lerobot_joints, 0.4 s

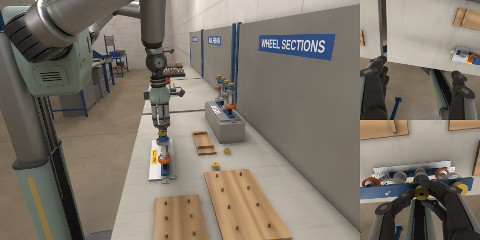R joints 117 21 -124 128 -56 5 -72, 392 -93 174, 1 0 -100, -11 -99 0, 22, tips 0 -17 144, 23 8 143, 0 23 147, -23 8 143. L joints 147 57 -140 125 -75 23 -121, 425 331 301, 0 0 -100, 0 -100 0, 126, tips 0 76 145, 23 -74 147, 0 -74 147, -23 -74 147. Torso joints 848. Base. Camera 332 -916 488, 15 93 -35, 98 -17 -5
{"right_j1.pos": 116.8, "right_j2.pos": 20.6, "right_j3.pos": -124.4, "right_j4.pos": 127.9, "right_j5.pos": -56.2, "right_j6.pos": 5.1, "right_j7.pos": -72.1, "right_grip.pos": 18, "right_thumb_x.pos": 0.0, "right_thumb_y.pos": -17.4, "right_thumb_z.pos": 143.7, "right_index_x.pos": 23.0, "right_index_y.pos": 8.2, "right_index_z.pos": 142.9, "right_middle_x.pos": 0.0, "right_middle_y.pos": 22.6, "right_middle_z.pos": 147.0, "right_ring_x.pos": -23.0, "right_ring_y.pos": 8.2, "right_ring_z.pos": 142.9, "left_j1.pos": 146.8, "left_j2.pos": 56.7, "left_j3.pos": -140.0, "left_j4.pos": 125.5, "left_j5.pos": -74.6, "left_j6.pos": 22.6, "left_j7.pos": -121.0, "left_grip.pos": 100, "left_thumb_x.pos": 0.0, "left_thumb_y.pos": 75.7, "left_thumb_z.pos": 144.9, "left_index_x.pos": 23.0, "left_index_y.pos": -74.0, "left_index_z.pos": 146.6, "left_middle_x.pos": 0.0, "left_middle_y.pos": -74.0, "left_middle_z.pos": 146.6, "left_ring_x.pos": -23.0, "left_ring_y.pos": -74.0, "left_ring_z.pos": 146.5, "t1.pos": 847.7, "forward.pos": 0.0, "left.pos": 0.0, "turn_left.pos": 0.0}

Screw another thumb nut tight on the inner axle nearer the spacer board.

{"right_j1.pos": 114.0, "right_j2.pos": 22.7, "right_j3.pos": -121.0, "right_j4.pos": 127.4, "right_j5.pos": -60.4, "right_j6.pos": 4.9, "right_j7.pos": -22.1, "right_grip.pos": 6, "right_thumb_x.pos": 0.0, "right_thumb_y.pos": -12.4, "right_thumb_z.pos": 141.9, "right_index_x.pos": 23.0, "right_index_y.pos": 14.5, "right_index_z.pos": 145.1, "right_middle_x.pos": 0.0, "right_middle_y.pos": 12.6, "right_middle_z.pos": 144.7, "right_ring_x.pos": -23.0, "right_ring_y.pos": 14.5, "right_ring_z.pos": 145.1, "left_j1.pos": 146.9, "left_j2.pos": 56.7, "left_j3.pos": -140.0, "left_j4.pos": 125.5, "left_j5.pos": -74.7, "left_j6.pos": 22.7, "left_j7.pos": -121.0, "left_grip.pos": 100, "left_thumb_x.pos": 0.0, "left_thumb_y.pos": 75.7, "left_thumb_z.pos": 144.9, "left_index_x.pos": 23.0, "left_index_y.pos": -74.0, "left_index_z.pos": 146.6, "left_middle_x.pos": 0.0, "left_middle_y.pos": -74.0, "left_middle_z.pos": 146.6, "left_ring_x.pos": -23.0, "left_ring_y.pos": -74.0, "left_ring_z.pos": 146.6, "t1.pos": 847.0, "forward.pos": 0.1, "left.pos": 0.0, "turn_left.pos": 0.0}
